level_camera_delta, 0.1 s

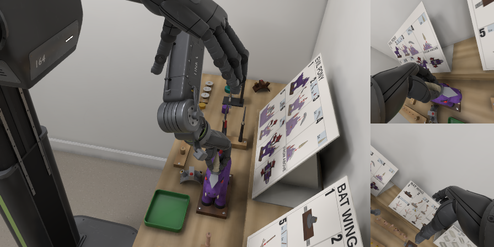R 17 193 349, 0 100 0, 97 0 -23, 81, tips 13 -10 103, 18 89 104, 3 90 105, -11 90 102, -24 88 86. L 84 567 561, -1 100 1, -88 0 -48, 9, tips 11 -28 105, 21 -49 106, 4 -50 105, -8 -34 51, -18 -34 46. Base. Camera 796, 1 62 79, 100 -2 0

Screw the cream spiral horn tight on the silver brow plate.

R501500501500500500500 L499499500498577501491t503481493i498509497m500507497r500500498l500500498 B500500500
